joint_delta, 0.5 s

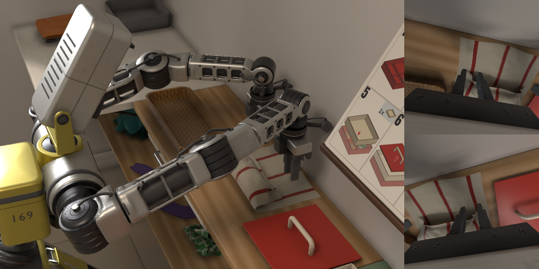R joints 109 -1 -120 34 -56 87 -150, 604 -70 73, 6 -1 -100, 1 -100 1, 24. L joints 106 7 -107 41 -70 90 -148, 602 105 73, 5 0 -100, 1 -100 0, 24. Torso joints 231. Base. Camera -79 -1199 1045, 30 78 -55, 94 -35 1

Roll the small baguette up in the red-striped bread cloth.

R490534465589407286563500 L480533469576396302556500 B500500500
